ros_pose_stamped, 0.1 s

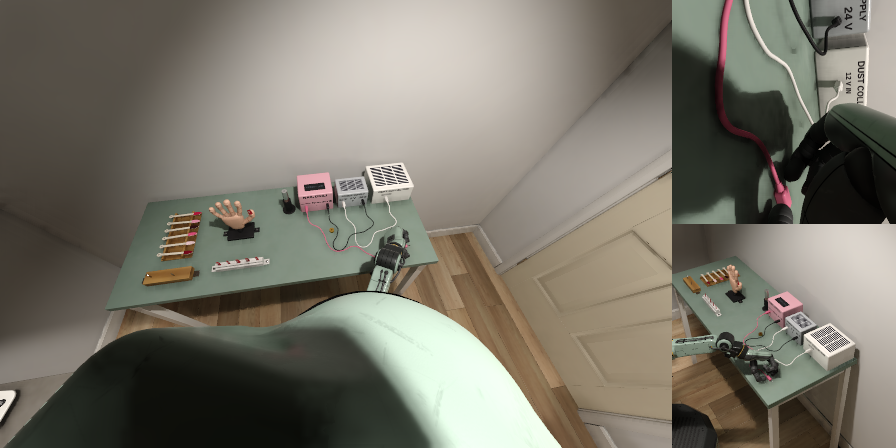R 620 -36 6, 42 -57 -71, 81 59 0, 14, tips 22 33 128, 23 80 130, 8 53 89, -13 48 80. Base. Head 25 56. Camera 94 30 834, 51 24 -83, 43 -90 0
pose: {position: {x: 0.6202, y: -0.0362, z: 0.0056}, orientation: {x: 0.417, y: 0.825, z: -0.174, w: 0.340}}
gripper: {position: 0.0139}
thumb: {thumb_x: 0.0221, thumb_y: 0.0332, thumb_z: 0.1283}
index: {index_x: 0.0233, index_y: 0.0800, index_z: 0.1302}
middle: {middle_x: 0.0078, middle_y: 0.0525, middle_z: 0.0893}
ring: {ring_x: -0.0135, ring_y: 0.0481, ring_z: 0.0796}
base: {forward: 0.0000, left: 0.0000, turn_left: 0.000}
head: {pan: 0.443, tilt: 0.978}

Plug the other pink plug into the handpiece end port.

pose: {position: {x: 0.6204, y: -0.0362, z: 0.0019}, orientation: {x: 0.417, y: 0.825, z: -0.173, w: 0.340}}
gripper: {position: 0.0142}
thumb: {thumb_x: 0.0221, thumb_y: 0.0330, thumb_z: 0.1283}
middle: {middle_x: 0.0077, middle_y: 0.0521, middle_z: 0.0898}
ring: {ring_x: -0.0135, ring_y: 0.0481, ring_z: 0.0797}
